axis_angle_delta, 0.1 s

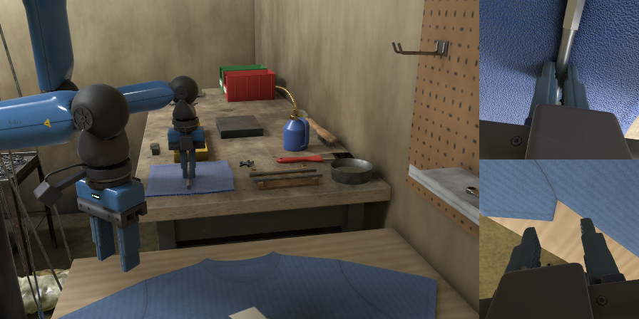R 592 -109 92, -2 0 -100, 100 -4 -2, 44. L 342 369 17, 0 -1 -100, -78 -62 1, 10. Base. Camera 1074 -504 450, -51 79 -33, 84 54 -3

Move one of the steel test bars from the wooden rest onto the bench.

right position: 0.0 0.0 0.0
left position: 0.0 0.0 0.0; rotation: 0.48 -0.66 0.58 0.2; gripper: 2.5
base: 0.0 0.0 0.0
